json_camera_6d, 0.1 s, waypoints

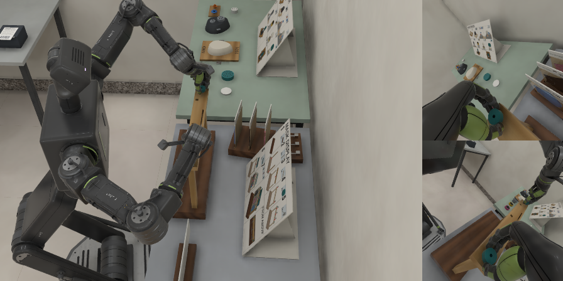R -68 60 1664, 3 71 70, -20 -68 70, 22, tips 14 27 124, 24 64 126, 6 64 125, -10 40 62, -21 40 56. L -34 -201 1924, 3 71 71, -46 64 -62, 23, tips 16 -26 124, 24 -63 126, 6 -64 125, -10 -40 64, -21 -39 58. Base. Camera 1508, -4 -71 -71
{"right": {"position": [-0.068, 0.060, 1.664], "rotation": [-0.979, 0.163, -0.122, -0.201, -0.683, 0.702], "gripper": 0.022, "thumb": [0.014, 0.027, 0.124], "index": [0.024, 0.064, 0.126], "middle": [0.006, 0.064, 0.125], "ring": [-0.010, 0.040, 0.062], "little": [-0.021, 0.040, 0.056]}, "left": {"position": [-0.034, -0.201, 1.924], "rotation": [0.889, 0.304, -0.342, -0.456, 0.640, -0.619], "gripper": 0.023, "thumb": [0.016, -0.026, 0.124], "index": [0.024, -0.063, 0.126], "middle": [0.006, -0.064, 0.125], "ring": [-0.010, -0.040, 0.064], "little": [-0.021, -0.039, 0.058]}, "base": [0.000, 0.000, 0.000]}

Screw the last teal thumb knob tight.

{"right": {"position": [-0.068, 0.059, 1.664], "rotation": [-0.998, -0.020, 0.064, 0.059, -0.704, 0.708], "gripper": 0.007, "thumb": [0.017, 0.041, 0.121], "index": [0.023, 0.057, 0.124], "middle": [0.006, 0.059, 0.123], "ring": [-0.010, 0.040, 0.061], "little": [-0.020, 0.040, 0.055]}, "left": {"position": [-0.035, -0.202, 1.924], "rotation": [0.739, 0.459, -0.493, -0.673, 0.539, -0.506], "gripper": 0.008, "thumb": [0.016, -0.039, 0.121], "index": [0.023, -0.057, 0.124], "middle": [0.006, -0.058, 0.123], "ring": [-0.010, -0.040, 0.063], "little": [-0.021, -0.039, 0.057]}, "base": [0.000, 0.000, 0.000]}
